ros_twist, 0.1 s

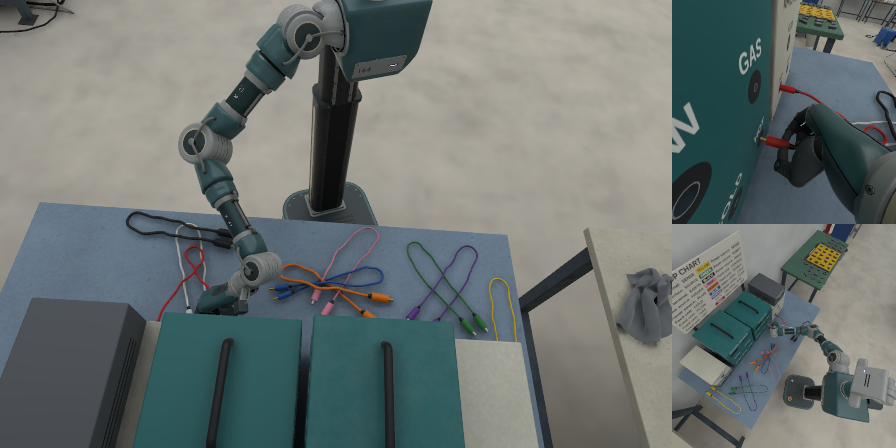R 529 -517 43, 44 -20 -88, -43 -90 -1, 2, tips 17 34 107, 18 57 108, 6 45 63, -10 44 55, -22 42 51. Base. Camera 869 -408 1108, -44 22 -87, 31 95 8

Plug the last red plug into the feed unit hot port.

twist: {linear: {x: 0.017, y: -0.006, z: -0.002}, angular: {x: 0.00, y: 0.00, z: 0.00}}
gripper: {position: 0.000}
thumb: {thumb_x: 0.000, thumb_y: 0.000, thumb_z: 0.000}
index: {index_x: 0.000, index_y: 0.000, index_z: 0.000}
middle: {middle_x: 0.000, middle_y: 0.000, middle_z: 0.000}
ring: {ring_x: 0.000, ring_y: 0.000, ring_z: 0.000}
little: {little_x: 0.000, little_y: 0.000, little_z: 0.000}
cmd_vel: {linear: {x: 0.000, y: 0.000}, angular: {z: 0.00}}
